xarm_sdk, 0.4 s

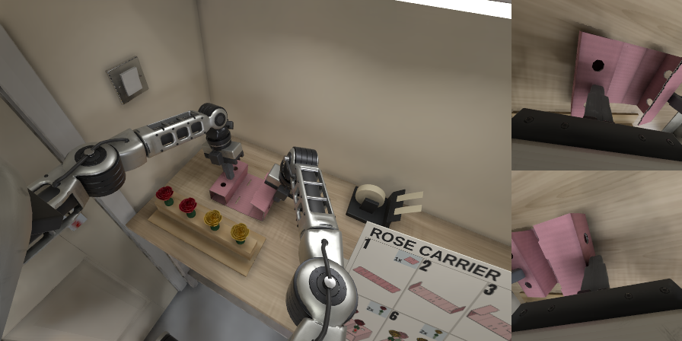R 619 -32 52, 7 23 -97, 3 -97 -22, 0. L 613 135 66, -6 -22 -97, 3 -97 22, 0. Camera 227 -150 655, 57 29 -77, 47 -88 2
right.set_servo_cartesian([618.6, -31.7, 51.6, -167.1, -4.1, 0.9])
right.set_gripper_position(0)
left.set_servo_cartesian([613.0, 135.1, 65.6, 167.1, 3.5, 0.9])
left.set_gripper_position(0)

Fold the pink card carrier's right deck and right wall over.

right.set_servo_cartesian([618.1, -12.1, 53.7, -156.3, -2.9, 0.8])
right.set_gripper_position(218)
left.set_servo_cartesian([612.8, 133.6, 60.9, 167.0, 3.6, 0.8])
left.set_gripper_position(3)
